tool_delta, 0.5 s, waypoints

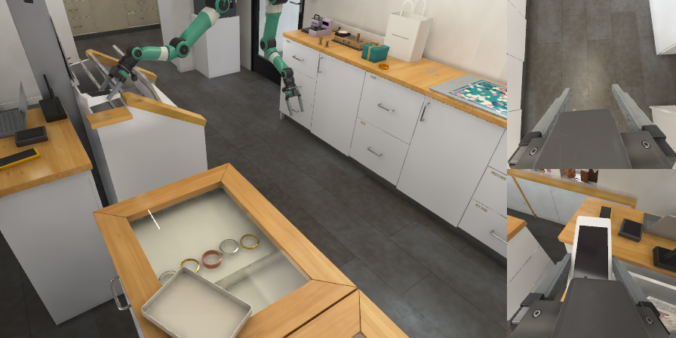R -676 697 1505, -53 61 -60, -75 0 66, 75. L 283 1032 2003, 28 88 -39, -81 0 -58, 80. Base. Camera 1817, 1 59 80, 100 -1 0

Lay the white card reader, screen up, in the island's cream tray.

R560491490498503502490 L500500500 B500500500
